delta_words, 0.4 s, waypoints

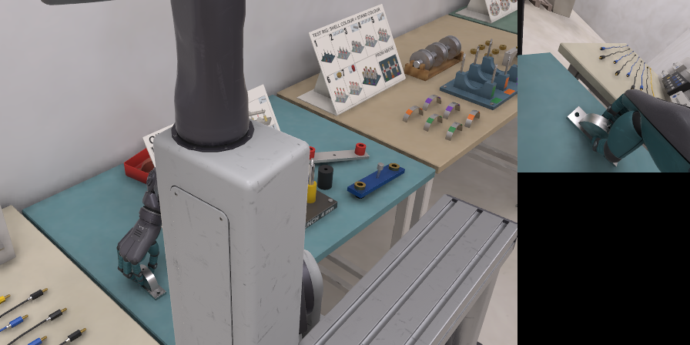R -268 1010 1037, -1 100 0, -60 -1 -80, 18, tips 15 28 122, 21 62 123, 4 59 124, -13 62 119, -28 63 108. Base. Camera 1858, 0 57 82, 100 0 0

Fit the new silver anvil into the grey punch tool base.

R right 1 away 1 close 18t507548470i499472489m501483492r500494500l500495500 B500500500
